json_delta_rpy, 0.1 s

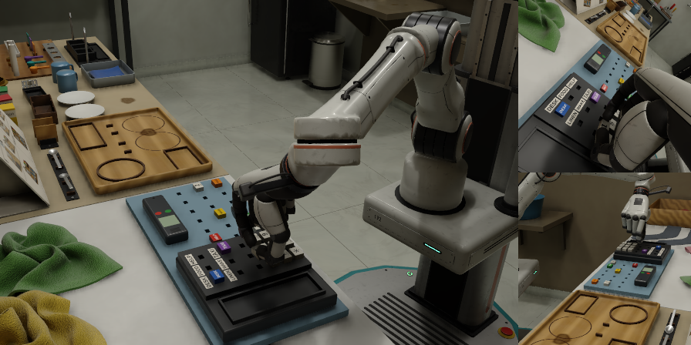R 676 71 79, 0 0 -100, -17 -99 0, 7, tips 25 46 155, 25 85 157, 9 64 89, -14 61 79, -31 60 72. Camera 1193 679 655, -57 -67 -47, -77 64 2

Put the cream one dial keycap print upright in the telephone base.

{"arm": {"position": {"x": 0.8, "y": 0.4, "z": -2.4}, "rotation": {"roll": 0.0, "pitch": 0.2, "yaw": -0.8}, "grip": 0.00}}
